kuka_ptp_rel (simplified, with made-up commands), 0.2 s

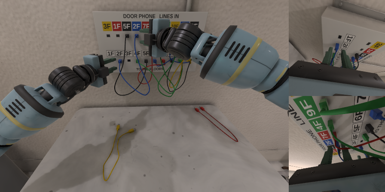R joints 135 17 -79 73 37 -28 -35, 763 26 1165, 83 56 0, 0 0 -100, 28. L joints 101 35 -48 94 -150 35 125, 751 155 1059, 90 -43 0, 0 0 100, 28. Torso joints 284. Base. Head 2 31. Camera 241 3 1208, 86 3 -51, 3 -100 0

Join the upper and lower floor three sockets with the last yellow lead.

R: PTP_REL {A1 -0.06, A2 0.45, A3 0.13, A4 0.82, A5 -0.21, A6 -0.37, A7 0.25}
L: PTP_REL {A1 -0.23, A2 0.31, A3 0.22, A4 0.59, A5 0.02, A6 0.25, A7 0.08}
